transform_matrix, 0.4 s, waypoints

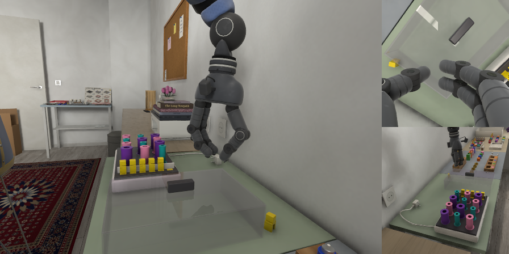R 752 -331 160, -9 1 -100, -61 79 6, 13, tips 0 -36 172, 15 -1 170, -15 -1 170. Base. Camera 556 -750 301, 32 93 -18, 95 -32 4
matrix: -0.789 -0.608 -0.086 0.752 -0.611 0.791 0.009 -0.331 0.062 0.059 -0.996 0.160; gripper: 0.013; thumb: 0.000 -0.036 0.172; index: 0.015 -0.001 0.170; middle: -0.015 -0.001 0.170
base: 0.000 0.000 0.000

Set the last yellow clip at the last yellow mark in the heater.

matrix: -0.975 -0.200 -0.099 0.805 -0.201 0.980 0.002 -0.368 0.096 0.022 -0.995 0.141; thumb: 0.000 -0.036 0.173
